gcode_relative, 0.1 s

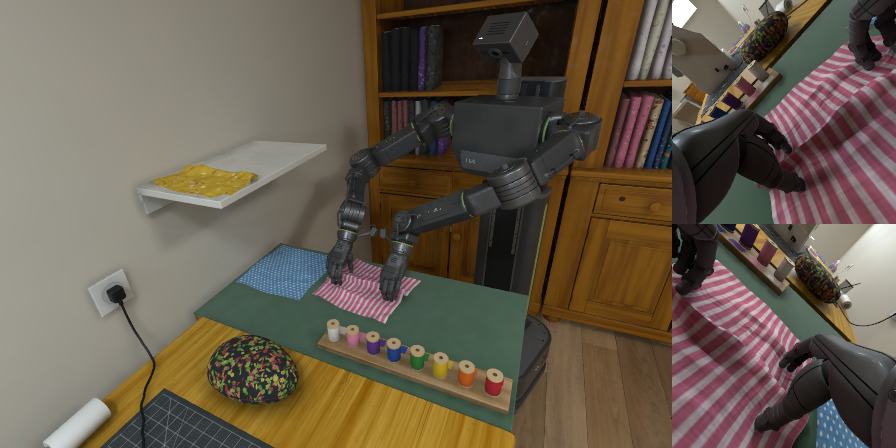R 586 -205 12, 2 1 -100, 97 25 2, 62, tips 13 -4 105, 18 68 105, 3 72 105, -11 54 103, -24 52 93. L 549 -54 14, 0 0 -100, -98 -22 0, 36, tips 11 -10 107, 17 -50 102, 4 -68 105, -11 -70 103, -23 -71 92. Base. Camera 1197 506 673, -58 -68 -45, -73 67 -9

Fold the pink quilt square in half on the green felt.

T1 G91 G1 X0.0 Y0.0 Z0.0 A0.0 B0.0 C0.0 S4.3
T1 M100 (thumb) 1.0 11.4 -4.2
T1 M100 (index) -0.1 -6.2 -1.6
T1 M100 (middle) 0.0 -3.9 -0.6
T2 G91 G1 X0.0 Y0.0 Z0.0 A0.2 B0.0 C-0.1 S0.0
T2 M100 (thumb) 0.0 -1.5 -1.8
T2 M100 (index) -0.1 1.3 -0.4
T2 M100 (middle) 0.0 1.8 -0.3
T2 M100 (ring) 0.0 1.8 0.4
T2 M100 (little) 0.0 1.6 0.0
